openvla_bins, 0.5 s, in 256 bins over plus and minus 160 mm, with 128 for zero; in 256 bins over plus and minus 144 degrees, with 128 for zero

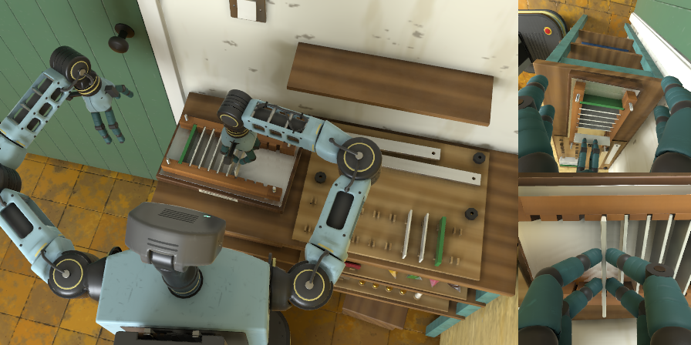R -47 -49 1471, 3 43 90, -96 -25 15, 0, tips 19 -9 130, 19 7 131, -19 7 130, -19 -9 130. L -357 -143 1433, 27 43 86, 7 -90 43, 112, tips 19 66 131, 19 -66 131, -19 -66 131, -19 66 131. Base. Camera 1409, -3 -43 -90

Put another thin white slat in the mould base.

128 131 132 128 128 128 1 128 128 128 128 128 128 128 128 128 128 128 128 128 128 128 128 128 128 255 128 128 128 128 128 128 128 128 128 128 128 128 128 128 128
